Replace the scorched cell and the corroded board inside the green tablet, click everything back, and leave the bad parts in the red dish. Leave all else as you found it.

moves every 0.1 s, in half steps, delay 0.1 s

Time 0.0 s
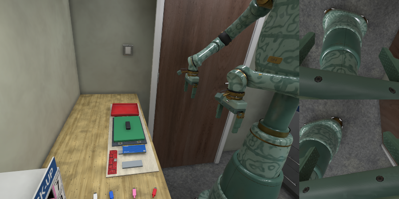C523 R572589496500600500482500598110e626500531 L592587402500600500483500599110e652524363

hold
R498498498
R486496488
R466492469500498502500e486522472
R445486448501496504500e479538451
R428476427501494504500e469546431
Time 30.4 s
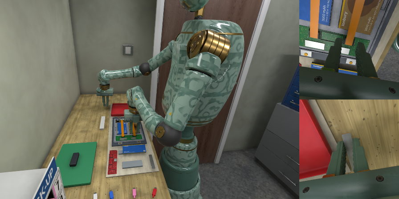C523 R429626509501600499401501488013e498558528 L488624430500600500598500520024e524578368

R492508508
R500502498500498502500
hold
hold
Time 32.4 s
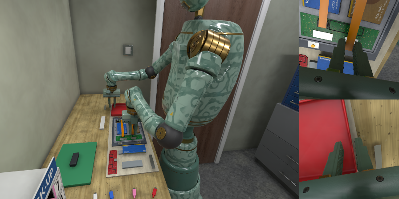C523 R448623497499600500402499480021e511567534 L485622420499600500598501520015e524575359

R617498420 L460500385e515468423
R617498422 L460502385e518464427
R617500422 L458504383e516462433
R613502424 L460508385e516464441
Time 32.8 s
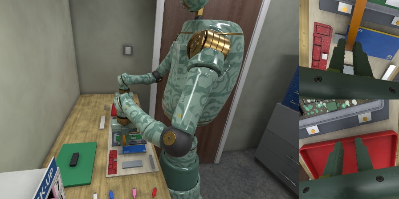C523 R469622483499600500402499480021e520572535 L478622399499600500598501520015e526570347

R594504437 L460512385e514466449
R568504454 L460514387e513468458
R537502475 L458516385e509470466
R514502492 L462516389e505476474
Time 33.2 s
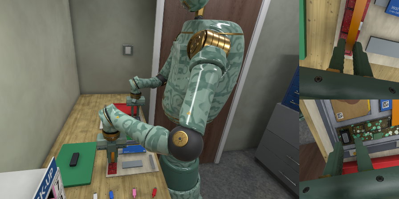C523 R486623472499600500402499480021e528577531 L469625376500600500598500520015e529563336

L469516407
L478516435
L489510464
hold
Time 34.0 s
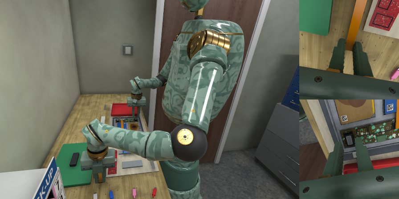C523 R487623471500600500402500480021e528577531 L463629358499600500598501520015e530559332

R500530500 L500528502
R500524500 L500524502
R500510500500500500487 L500510500500502500511
R502502500 L502502500
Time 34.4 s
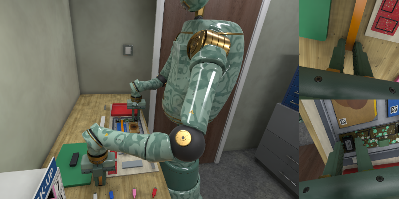C523 R486628471500600500402500480021e529578530 L463633358499600500598501520015e529560334

L502500500500500500500
hold
R500500500500500500494 L500498500
R500492500 L500484500
R500484500 L502472506
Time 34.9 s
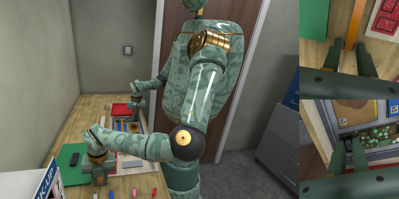C523 R487628471500600500402500480013e529578530 L463633358499600500598501519026e529560334

R500470500 L505472532
R496468502 L510478564500500500497
R468476511 L513478598
R437488520 L516476622
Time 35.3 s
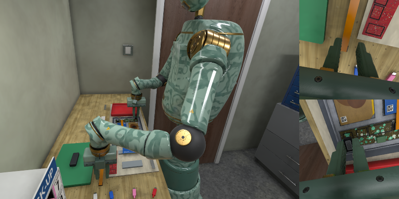C523 R486623471499600500402499480013e528577531 L464628364499600500598501519022e529560334

R403496531 L518480629e476536553
R381498538 L520484631
R371502540 L520490631
R369506542 L520492631
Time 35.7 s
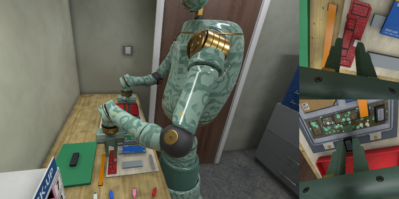C523 R468622477501600500402501480013e518573530 L468624390499600500598501519023e524567344

R369510542 L520498631
R373512540 L518500625e477530591
R393522534 L516502606
R423528525 L513502576
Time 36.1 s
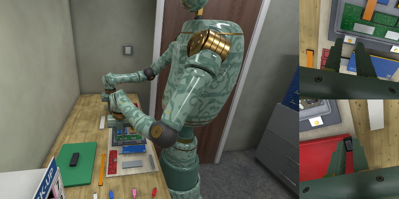C523 R439624486501600500402501480013e500562520 L472624420499600500598501519023e517574365

R458522513 L507502540
hold
hold
hold
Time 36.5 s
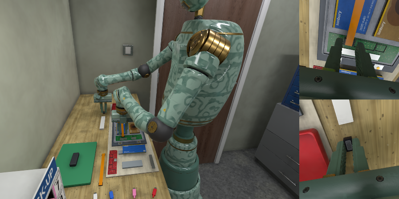C523 R431628489500600500402500480013e497559517 L473624427499600500598501519023e516575369

hold
hold
R502516500 L502516500
R502530502 L502530500
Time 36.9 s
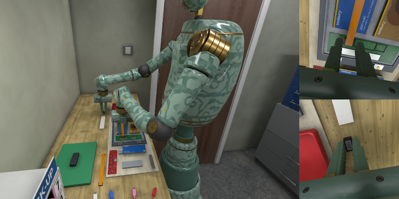C523 R431629489500600500402500480013e497559517 L473625427499600500598501520023e516575369

R500526500 L502526500
R498510500500500500511 L500510500500500500486
R500502500
hold
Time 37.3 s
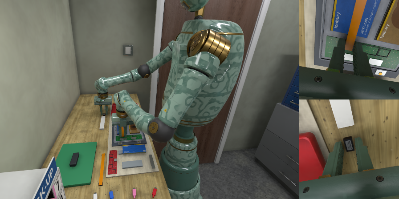C523 R431632489500600500402500480024e496559515 L473629427500600500598500520015e517576370

hold
R500496500 L500498500500500500493
R500484500 L500492500
R504470498 L500484500
R518462487 L502470500
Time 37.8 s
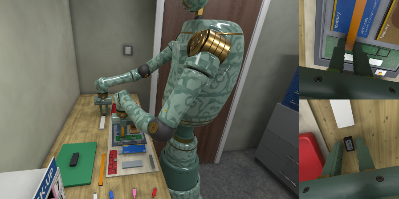C523 R431631489500600500402500480024e497559516 L473628427500600500598500520015e517575369

R533464475 L498468500
R549472458 L470476495
R560482450 L436488488
R564490446 L401498485
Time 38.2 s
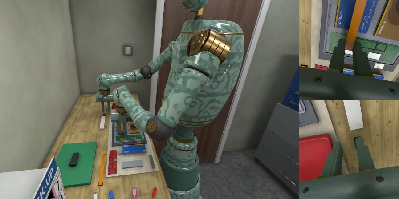C523 R437624484500600500402500480024e501563519 L471623427499600500598501519015e514574369

R564494444 L381506482
R566498444 L371516480
R564500446 L373524480
R554500454 L395526484
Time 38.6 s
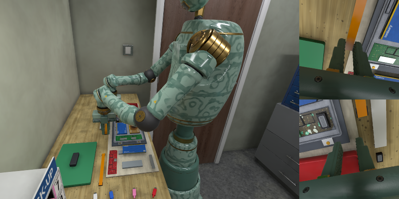C523 R450623473499600500402499480024e507568519 L448624423501600500598499520015e502568376

R539502467 L423522487
R521502483 L458512493
R508500494
L498500500
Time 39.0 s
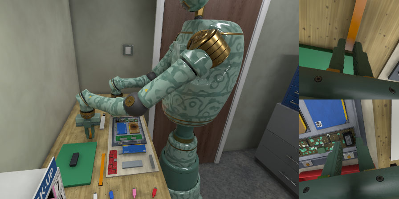C523 R459623466500600500402500480024e511571517 L431629421500600500598500520015e493560386

hold
R500502500 L502504498
R500516500 L502516500
R502528500 L502530500
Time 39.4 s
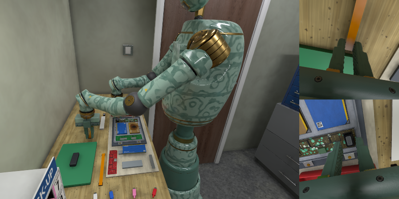C523 R459624465500600500402500480024e511571516 L431629421500600500598500520015e493560386

R502524500 L500524500
R500510500498500500484 L500510500500500500511
hold
R500500500
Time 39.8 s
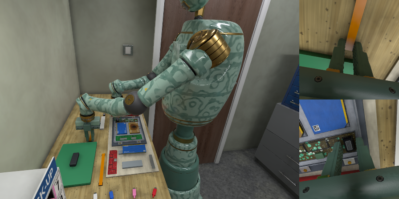C523 R459628465500600500402500480013e511572516 L431633421500600500598500520023e493560388

hold
R500498500500500500494 L500498500
R500492500 L500486500
R500484500 L504472500500504500500
R500468500 L528470493500520500500
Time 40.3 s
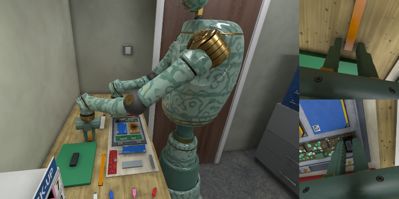C523 R459627465500600500402500480013e511572516 L431632421500600500598500519026e493560386

R498466504 L555478484500542500540
R485474519 L585482475500564500540
R465488537 L603482470500580500540
R446496558 L613484468500586498500
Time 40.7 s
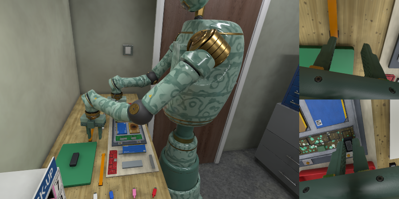C523 R456621468500600500402500480013e509570519 L444627417499600500599501486068e503567370

R432500570 L615486470500588498500
R427506577 L615492470500588498500
R427510579 L617496468500588498500
R427514577 L615502468500588498500
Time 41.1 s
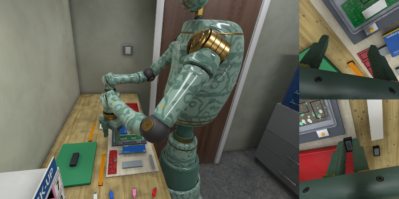C523 R444622480501600499402501480013e504566521 L464624412498600500577501436067e512568357

R428518574 L611504470500586498500
R442522560 L591506475500570498500e546492452
R458522545 L567506482500552498500
R477516525 L538504491498528498500
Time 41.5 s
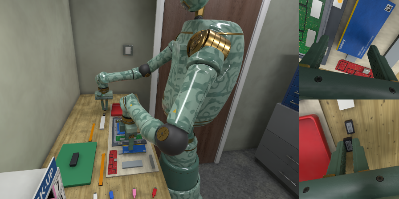C523 R430626495501600499402501480013e497558521 L486625406499600501529501404067e523566343

L514500496
L504500500500502498500
hold
hold
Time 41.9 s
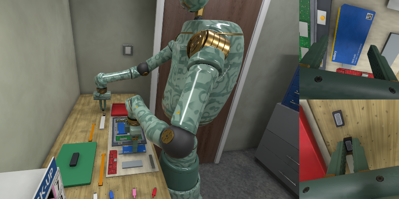C523 R427628498500600500402500479013e495557519 L490625405499600500517500401067e525565341

R502516500
R500530500
R500526500
R500510500500500502511
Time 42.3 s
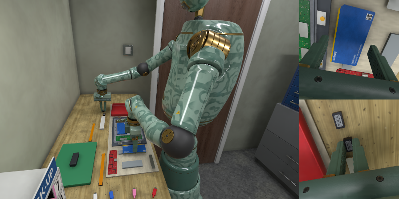C523 R427631498501600499402500480013e494556518 L490625405500600500517500401067e525565341

hold
hold
R500500500
R500498500
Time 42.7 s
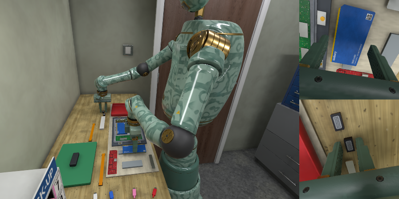C523 R427633498500600500402500480024e495557517 L490625405500600500517500401067e525565341

R500484498
R504470496
R523460481
R547462464500500500538
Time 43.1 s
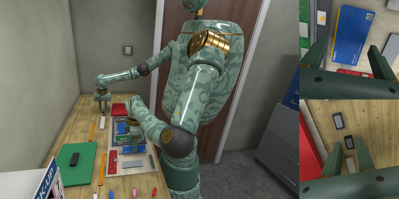C523 R428628497500600500402499480024e495557519 L490625405500600500517500401067e525565341

R572472442
R586486429
R595494421
R595496421
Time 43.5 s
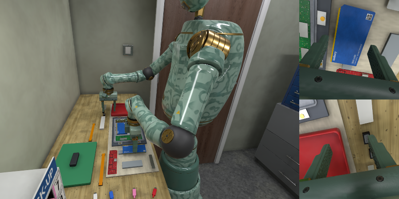C523 R445623483499600500402499480062e506567524 L490625404500600500517500401067e525565341

R595498421
R595498421
R595498419e541530469
R595500419e541530463
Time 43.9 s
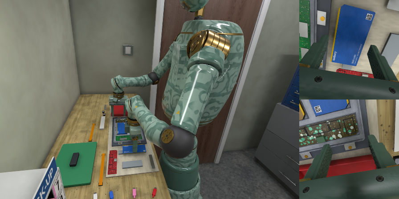C523 R464623467499600500402499480062e515574520 L490625405500600500517500401067e525565341

R595502419
R591504425
R576504437
R556504454
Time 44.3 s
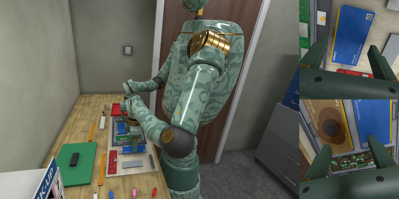C523 R481623453499600500402499480062e521578514 L490625405500600500517500401067e525565341

R529502475500498498500
hold
hold
hold
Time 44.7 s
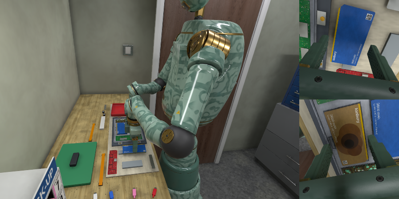C523 R486624449500600500402500479062e524579511 L490625404500600500517500401067e525565341

R500516500 L502516500
R500530500 L502530500
R500526502 L502526500
R500510502500502500486 L500510500500500500481
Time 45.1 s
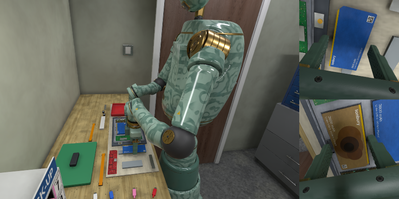C523 R486628449500600500402500479062e524579511 L491629405500600500517500401067e526566342

hold
R500500500500500500500
hold
R500498500500500500492 L502498500500500500492
R500492500 L500486500
R500482500 L500476502500498500500
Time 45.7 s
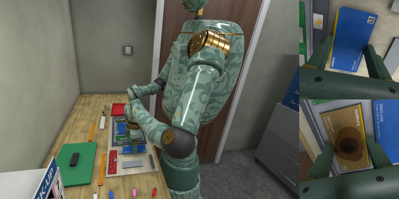C523 R486628449500600500402500479055e524580511 L491630404500600500517500401055e526566342

R500470500 L498476512500486500500
R498466504500504500500 L499484526500472500500
R493474530500522500500 L497486540500460500500
R486484561500542500500 L496486550500452500500
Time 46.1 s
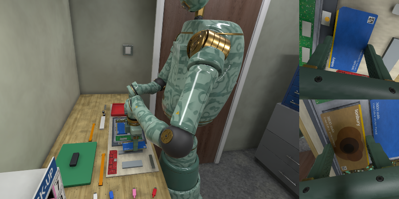C523 R485623450500600499402500482055e524579512 L490625408500600500530500405055e524568345

R477490593500564500500e528506549 L494486554500448500500
R472490613502580500500 L494488556500446500500
R470494621502586500500 L496490554500444500500e494526554
R468498623502588500500 L496490552500444500500
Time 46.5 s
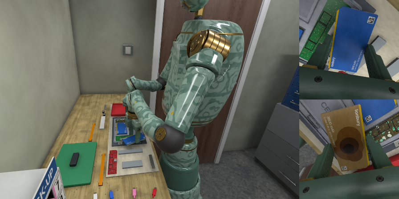C523 R480620470500600499405500530055e530580524 L489623419500600500563500422055e521573356

R468502623500588500500 L496492552500446502500
R468506623500588500500 L494494554500446502500
R468512623502588500500e523492541 L496498554500446500500
R470516619502584500500e519494531 L496500552500446500500
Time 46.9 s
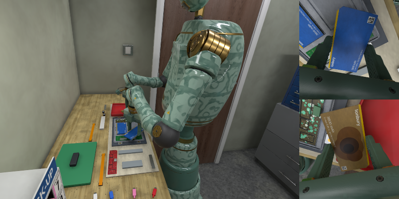C523 R474621495500600499441501581055e535579534 L488622430499600500588501453055e520576367

R473514599500570500500 L496500552500444500500
R482510571500550500500 L496502552500444500500
R491504536502528500500 L496504552502446500500
R496500512 L496506550502448502500
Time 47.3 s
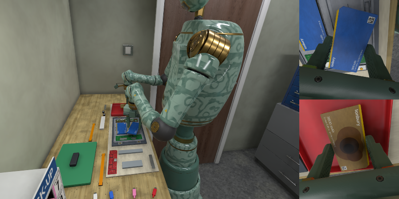C523 R469624513500600499480501598055e537578538 L487622440500600500599500486055e520578376

L497504542500456502500
L497502532500468500500
L499502516500484500500
L500504504
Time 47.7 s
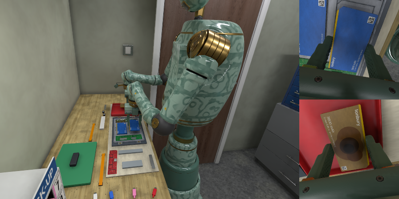C523 R469624514500600500485500599055e537578538 L486624449500600500598500519055e520580386

hold
L500502498500500500500
L500500500
hold
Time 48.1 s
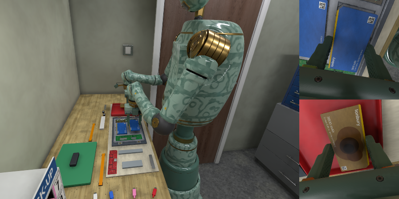C523 R469624514500600500485500599055e537578538 L486624449499600500598501520055e521580386

L500500500
L500514500
L500526500
L502524498
